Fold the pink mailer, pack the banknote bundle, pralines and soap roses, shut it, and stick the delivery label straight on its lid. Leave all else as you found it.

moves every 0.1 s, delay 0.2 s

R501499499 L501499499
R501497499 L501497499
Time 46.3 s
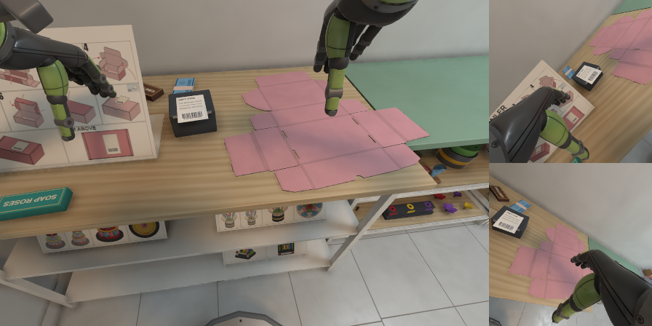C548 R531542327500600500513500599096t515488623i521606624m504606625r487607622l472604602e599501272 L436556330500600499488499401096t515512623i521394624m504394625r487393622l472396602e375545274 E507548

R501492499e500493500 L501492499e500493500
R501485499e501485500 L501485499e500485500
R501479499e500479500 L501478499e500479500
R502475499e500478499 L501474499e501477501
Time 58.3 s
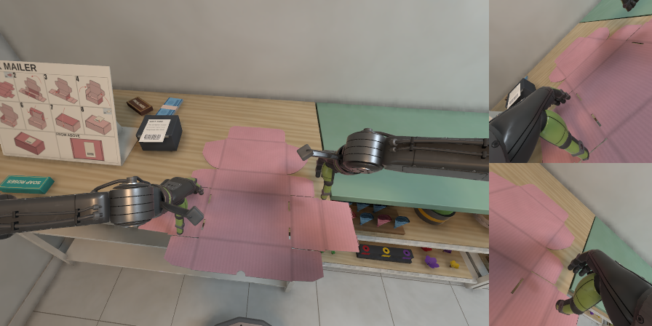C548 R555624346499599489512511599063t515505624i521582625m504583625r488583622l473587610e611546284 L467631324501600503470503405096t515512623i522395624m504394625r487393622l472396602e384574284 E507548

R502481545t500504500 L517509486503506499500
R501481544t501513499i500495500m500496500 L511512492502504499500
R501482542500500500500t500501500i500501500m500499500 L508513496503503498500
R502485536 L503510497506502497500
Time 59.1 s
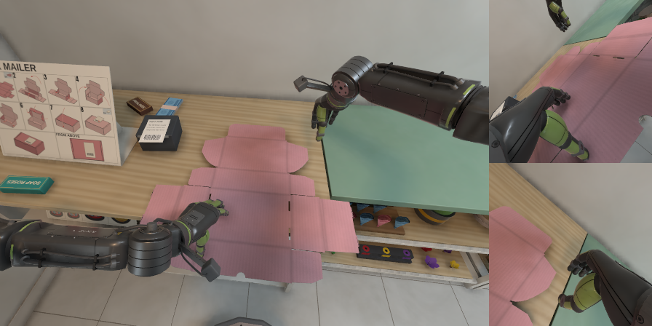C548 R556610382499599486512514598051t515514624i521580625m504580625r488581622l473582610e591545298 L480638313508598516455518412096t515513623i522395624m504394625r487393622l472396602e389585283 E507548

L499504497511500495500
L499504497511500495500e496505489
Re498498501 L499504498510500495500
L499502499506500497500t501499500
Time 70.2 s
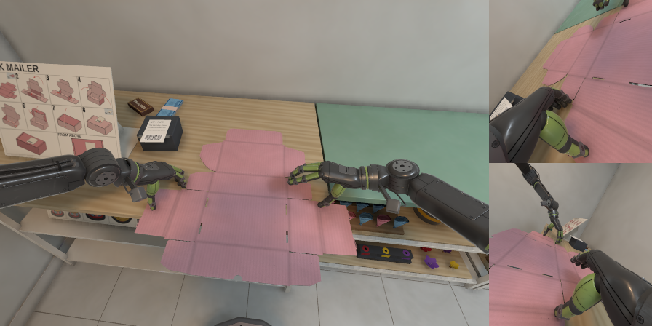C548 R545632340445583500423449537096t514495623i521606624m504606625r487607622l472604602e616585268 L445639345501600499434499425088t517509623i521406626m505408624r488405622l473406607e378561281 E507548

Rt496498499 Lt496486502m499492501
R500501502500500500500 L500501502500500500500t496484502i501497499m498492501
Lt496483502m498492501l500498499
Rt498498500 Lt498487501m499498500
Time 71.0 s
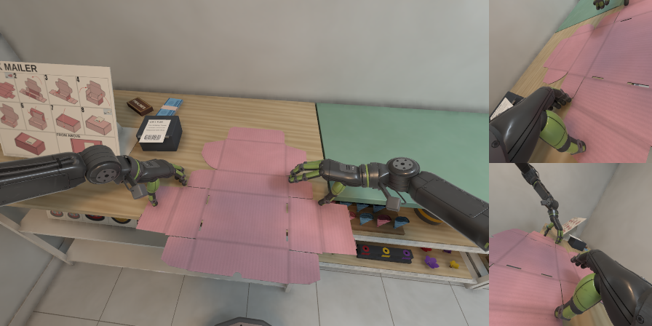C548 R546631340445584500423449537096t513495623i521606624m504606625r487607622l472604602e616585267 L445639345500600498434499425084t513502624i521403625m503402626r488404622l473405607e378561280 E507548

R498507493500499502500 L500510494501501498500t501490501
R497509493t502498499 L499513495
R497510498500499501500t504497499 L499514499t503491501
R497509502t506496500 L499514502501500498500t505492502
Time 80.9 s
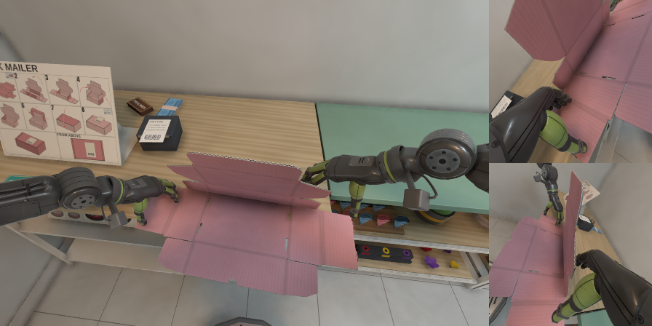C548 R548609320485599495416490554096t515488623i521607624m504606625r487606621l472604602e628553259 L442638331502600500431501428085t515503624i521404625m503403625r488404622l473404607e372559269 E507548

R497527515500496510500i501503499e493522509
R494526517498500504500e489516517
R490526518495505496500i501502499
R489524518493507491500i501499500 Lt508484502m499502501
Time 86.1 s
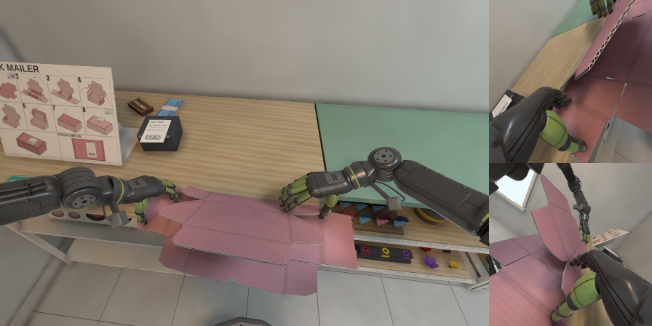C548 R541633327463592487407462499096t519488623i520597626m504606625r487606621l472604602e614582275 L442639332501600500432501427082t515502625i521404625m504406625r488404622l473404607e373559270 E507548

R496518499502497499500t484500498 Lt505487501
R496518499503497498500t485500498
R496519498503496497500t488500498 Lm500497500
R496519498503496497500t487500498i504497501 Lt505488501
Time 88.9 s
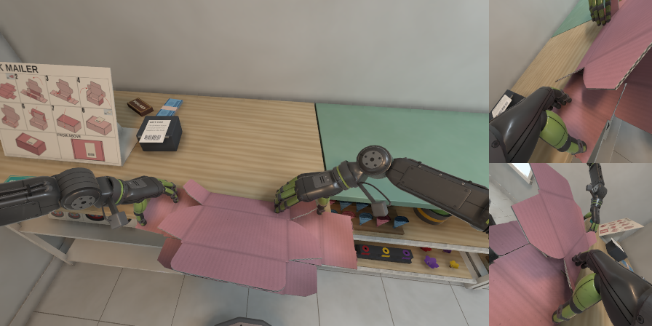C548 R538636329483599501402483497096t515488623i520610623m504606625r487606621l472604602e614577275 L441639331501600500432501427085t515503624i521404625m504401625r488404622l473404607e372559269 E507548

Ri508481505 Lm500497501
Lm500498501
hold
Ri508481505 Lm500499501
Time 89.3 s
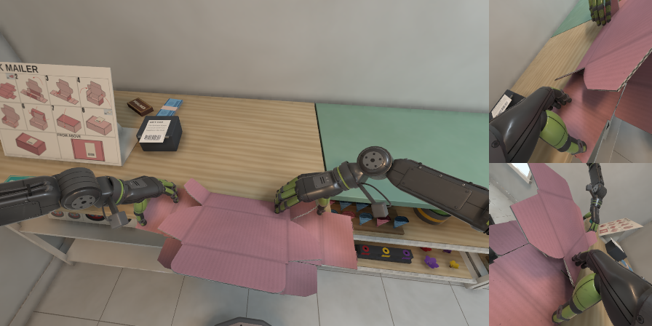C548 R538636329482598501402482498096t515488623i521610622m504606625r487606621l472604602e614577275 L441639331501600500432501427085t515503624i521404625m504401625r488404622l473404607e372559269 E507548

hold
Lm501500501
hold
Lm500500501
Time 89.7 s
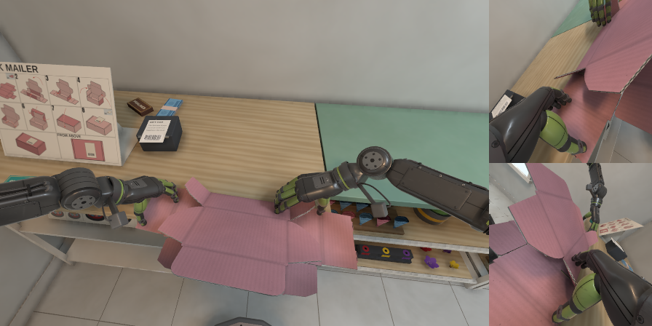C548 R538636328483598501402483498096t515488623i521610623m504606625r487606621l472604602e614577275 L441639331501600500432501427086t515503624i521404625m504401625r488404622l473404607e372559269 E507548

Lm500501501
R497521493 L499513500 B499500500
R497521495 L499513502m500502501 B497500500
R498521497i506481505 L499513503m500502501 B495500500
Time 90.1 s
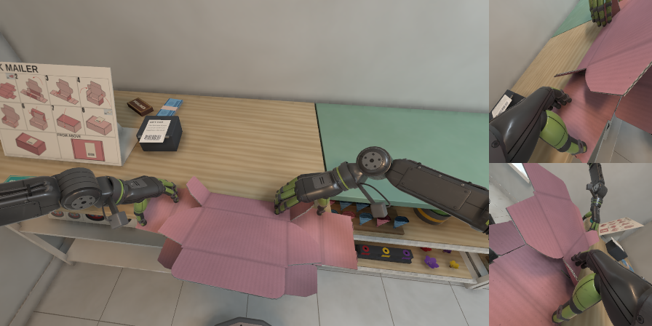C548 R538636328483599501401483498096t515488623i522610623m504606625r487606621l472604602e614577275 L441639331501600500432501427086t515503624i521404625m504402625r488404622l473404607e372559269 E507548

R498521498 L499513505t506487502m500502501 B493500500
R499521500 L499513507 B492500500
R499520502t501501500 L500513508m500503501e504502510 B490500500
R499520504i505482505 L500513510 B488500500
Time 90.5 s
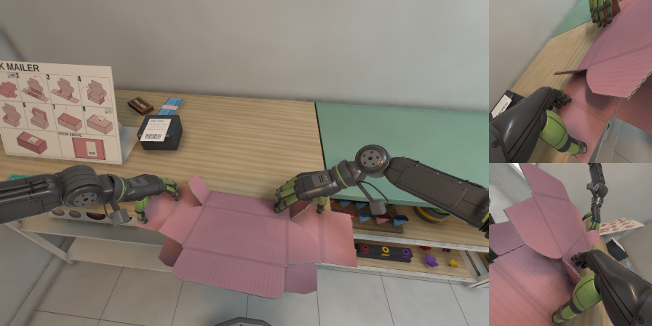C548 R538636330483599501401483498096t515487623i522609623m504606625r487606621l472604602e613577276 L442639333501600500431501427086t515504624i521404625m504402625r488404622l473404607e372560270 E507548

R500520506 L500513511t506486502m500503501 B487500500
R500520506 L500512511m500503501 B486500500
R500520507t502502501 L500513512 B485500500
R500519508t502503501e487498514 L500513513m500504501 B484500499
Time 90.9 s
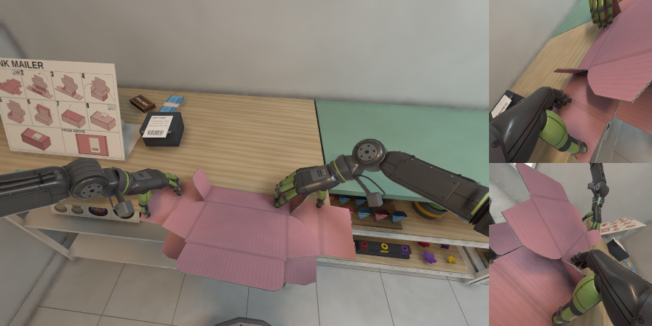C548 R539637335484599501401484497096t514487622i522609623m504606625r487606621l472604602e611578279 L442639338501600500432501427086t515504624i521404625m504402625r488404622l473404607e374560274 E507548

R501519508t502504501i504483504 L501513513m500505501 B484500499
R502519508t503505501 L501512513 B484500500
R502518508t504506501 L501512513 B485500500
R502518508 L501512512m500506501 B485500500
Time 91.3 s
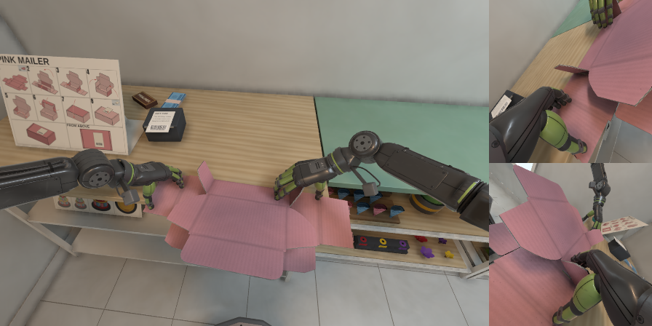C548 R540637341486599501401486497096t513486622i522608623m504606625r487606621l472604602e607577283 L443639344501600500432501427086t515504624i521404625m504402625r488404622l473404607e377561279 E507548

R501518508 L501512512 B485500500
R502518507t503503501 L501512511m500507501 B486500500
R501518505t503503501 L501512509 B488500500
R502519504 L501512508m500508501 B489500500
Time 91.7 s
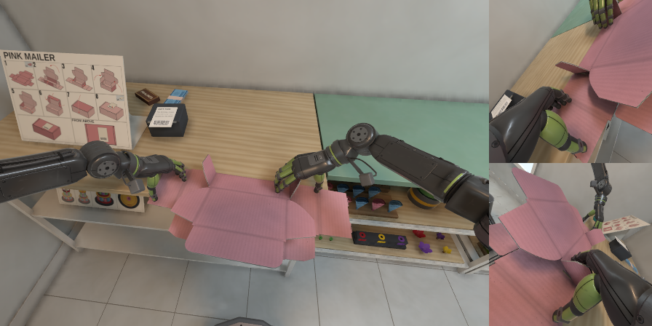C548 R541637347487599501401487497096t515489622i522608623m504606625r487606621l472604602e603577287 L444639351501600500432501427085t515503625i521404625m504402625r488404622l473404607e379562283 E507548

R502518503 L501513506 B490500499
R502519501t504503501i504484504 L501512504m500508500 B492500499
R502518499 L501513502m500508500 B494500500
L501513501t506488501m500508500 B496500500
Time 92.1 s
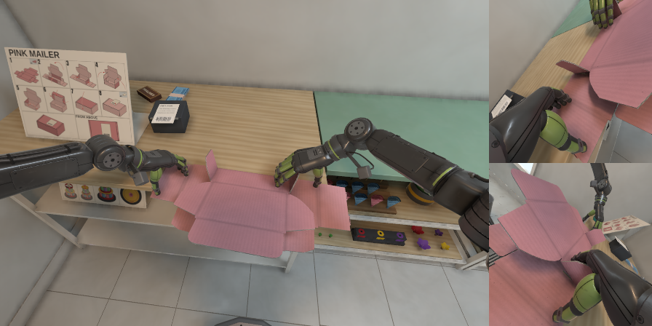C548 R541637352487599501401487497096t514489622i521607623m504606625r487606621l472604602e599577290 L445639356501600500432501427085t515503625i521404625m504402626r488404622l473404607e382563286 E507548

R501518495
Rt505503501
Ri506484504 Lt506488501m500504501
Rt505503501
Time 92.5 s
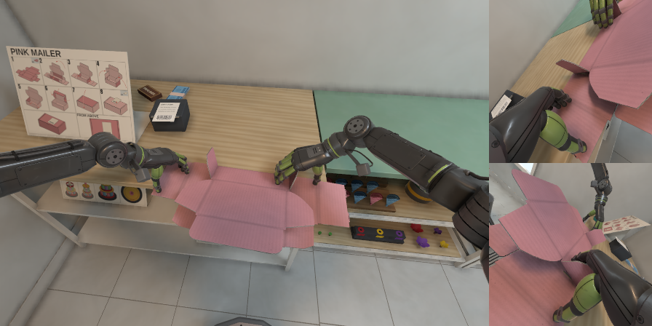C548 R541637354487599501401487497096t514489622i520607623m504606625r487606621l472604602e598577291 L445639357501600500432501427083t515503625i521404625m504406625r488404622l473404607e383563287 E507548

Lm500503501
Rt505503501
Lm500502501
Rt506502500
Lm500501501
hold
Rt505502501
Rt504502501 Lm500500501
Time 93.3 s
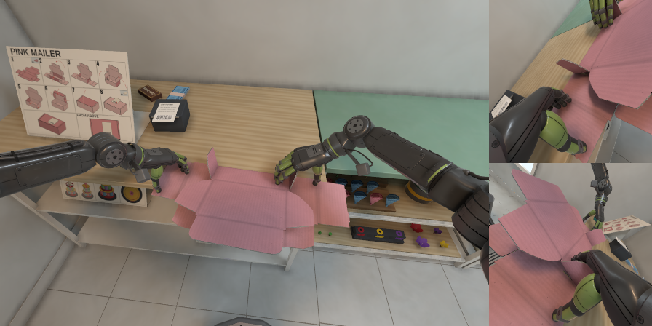C548 R541637354487599501401487496096t516490622i521607623m504606625r487606621l472604602e597577291 L445639357501600500432501427083t515503624i521404625m504406625r488404622l473404607e382563287 E507548

Ri506484504
Rt503502500 Lt507487502
Lm500499501
Rt503502501
Rt502502501
Lm500498500
Lt507488501
hold
Lt507489501m500498501
Rt501502500
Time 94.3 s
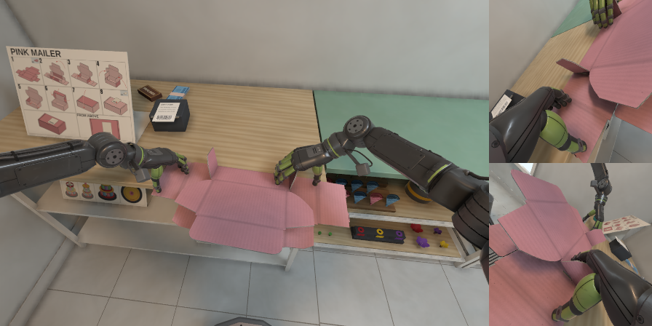C548 R541637354487599501401487497096t516490623i521607624m504606625r487606621l472604602e598577291 L445639357501600500432501427083t515502625i521404625m504405625r488404622l473404607e383563287 E507548

hold
Lm500497501
Rt501503501
Lt506490501
Ri507484504 Lm499497501
hold
Lm499496501
Rt500502500
Lt507490501
hold
Lm499495500
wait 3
Rt499502500 Lt507491501
hold
Lm500495501
Lt507491502
R503520493497496496500 L501514497499499499500
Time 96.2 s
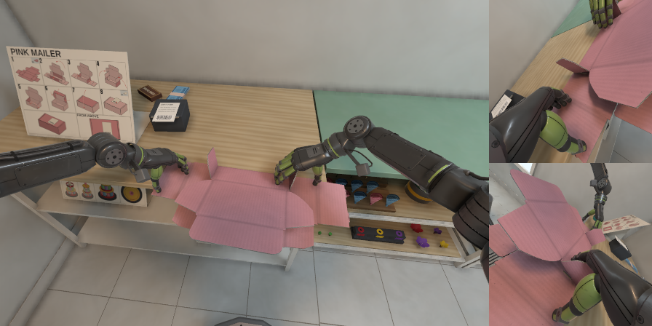C548 R541637354487599501401487497096t516490622i521607623m504606625r487606621l472604602e598577291 L445639357501600500432501427083t515502624i521404625m504404625r488404622l473404607e382563287 E507548

R505525490495494500500 L500519497498499499500
R508527489493494505500 L500522496497499499500t507492501m500495500
R510525492492497510500t500503501 Lt507492501
R511523497491500514500
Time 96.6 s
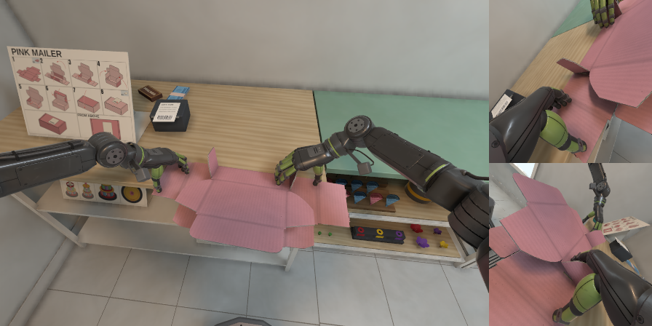C548 R542637354484599498401484496096t514489622i522605624m504606625r487606621l472604602e597578292 L445639358502600500432501427083t515502625i521404625m504404625r488404622l473404607e383563288 E507548

R501503504500500499500t504508504i502485503m500494500r500494500l500496502 L502502504500500500500t508494501
Rt505508504i498490502 Lt508495501m499497501
Rt503503502i496491502 Lt502500500
Rt501498500i495495501 Lt496502499m500501500
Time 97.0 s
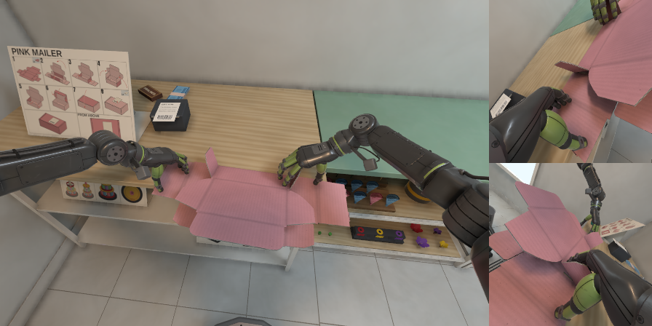C548 R543635354482598495402482496089t514495624i529593627m504603625r487603621l473601604e595578292 L445638358501600499432499427079t521496626i521404625m504401625r488404622l473404607e383563288 E507548

Rt500496499i495496501 Lt495502499m500501500
Rt500493498i498502499m500505500r500505501l499507497 Lt494503499m500502500
R501504500497500504500t500494498i498507498 L500504499t494504499
R502503501493501509500t500493498i498510497m500505500r500505500l499507497 L499505499t494504499m500503500
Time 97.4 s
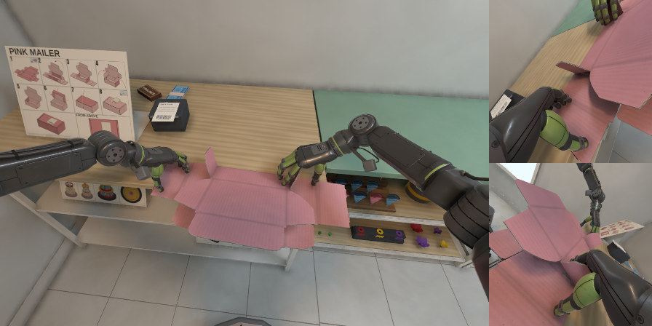C548 R542635353479598494402479496086t515496625i524592628m504600625r487601621l473597606e595579291 L445639357502600499432500426081t520499625i521404625m504401625r488404622l473404607e383563287 E507548

R502504502491505507500t500494498i498514496 L499506499
R502507503492508502500t500494499 Lt495503500m501503500
R501510504493510496500t500494499i499511497 Lt495502500
R501512505494512492500t501493498i499509497 Lt494502500m501503501
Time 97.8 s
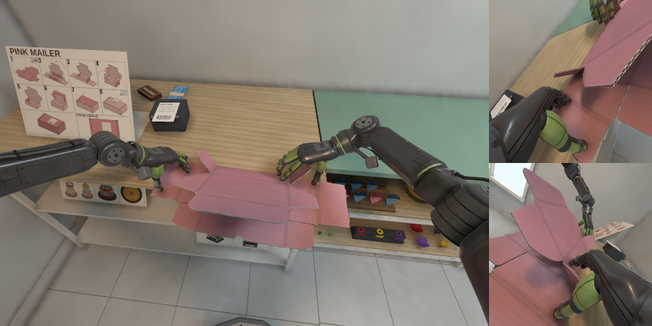C548 R542634354470595487404471503095t515492624i522599626m504606625r487607622l472604602e592580293 L446639358502600499432501426084t517502624i521404625m504403625r488404622l473404607e383563287 E507548

R501512505494514491500t500491497
R502512505494514490500 Lm500503501
R503512505494514490500t500491497e503492501
R502510505495514491500t500499500i500494502m500497500r500496500l500498502e502492503
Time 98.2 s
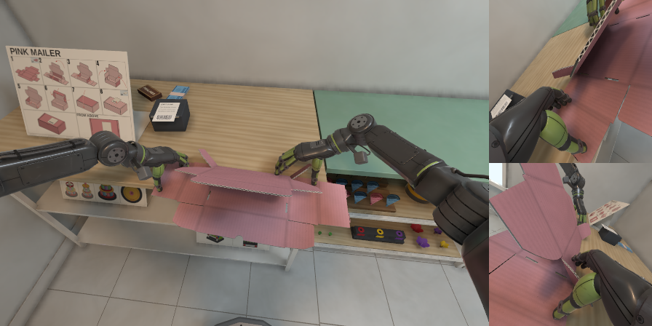C548 R542636357479596483404483522096t515490624i521610623m504606625r487607621l472604602e592579293 L446639358502600500432501426085t515503625i521404625m505403625r488404622l473404607e383563287 E507548

R503506502496512493500t500511503i500492503m500498500r500494500l500496502e505496499 Lm500503500
R506500498499510497500t500512503i500492503
R512491491504507505500t500512503r500499500 Lt496499499
R516481484508504511500t501511502i501494502m500497500
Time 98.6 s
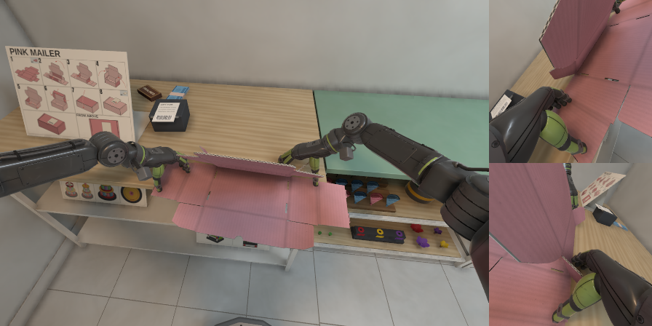C548 R543638359488597480409497541096t514490624i520606624m504604625r487602621l472600605e593576293 L446639358502600500432501426086t514504624i521404625m504404625r488404622l473404607e383563287 E507548

R518474482510503514500t501508501i501495501 Lt497497500m499503501
R517473482510503515500t500507501i500495501m500497500
R515477484509503513500t500490498i500501499m500499500
R508487491i500503499 Lt499497500
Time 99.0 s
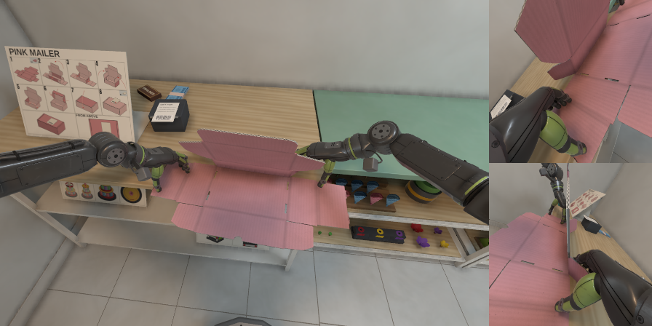C548 R548630353471596493414478545083t515503626i521599626m504601625r487602621l473597606e608576282 L445639358502600500432501426086t513504624i521404625m504404625r488404622l473404607e382563287 E507548

R502496497501500502500 Lt499496500
Rt500496499 Lt500496500m500504501
Lt500496501
R499499499i500499500 L499500500500500500500t500495501
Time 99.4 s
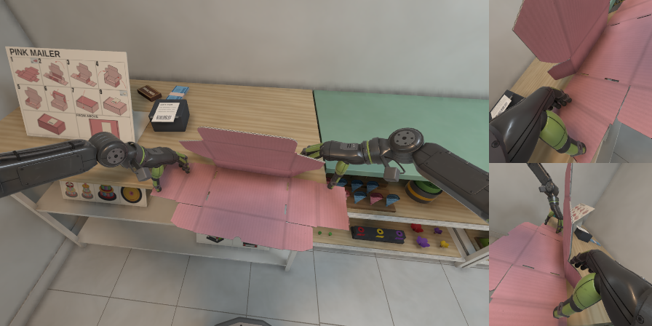C548 R551626351463593500417467545094t515493624i521602625m504601625r487602621l473597606e615578273 L445639358502600500432501427086t513504624i521404625m504403625r488404622l473404607e382563287 E507548

Lt501495501
hold
Lt501496501
hold
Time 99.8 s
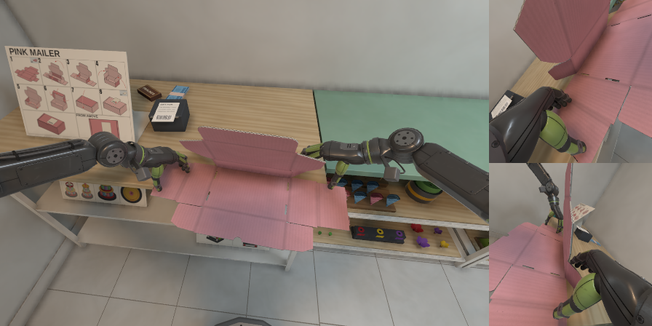C548 R551626350463593499417467545094t515492624i521601625m504601625r487602621l473597606e615578273 L445639358502600500432502427083t514503624i521404625m504405626r488404622l473404607e383563286 E507548

R499500501500500499500 Lt501496501
R497500505498500498500 L499503498499500501500m500501500
R501494501500500501500 L499504498498500501500t502497501
R510484491505502507500
R522479484506506507500t500506500i500493500m500490500r500489500l500496502 L499501498m500500501
